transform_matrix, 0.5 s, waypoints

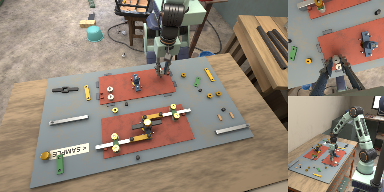R 411 -181 72, 0 0 -100, 0 -100 0, 26. Base. Camera 862 -378 615, -51 12 -85, 20 98 2
matrix: 1.000 -0.004 -0.002 0.411 -0.004 -1.000 0.003 -0.181 -0.002 -0.003 -1.000 0.072; gripper: 0.026
base: 0.000 0.000 0.000

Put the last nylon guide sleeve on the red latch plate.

matrix: 1.000 -0.003 0.001 0.411 -0.003 -1.000 0.002 -0.180 0.001 -0.002 -1.000 0.043; gripper: 0.015
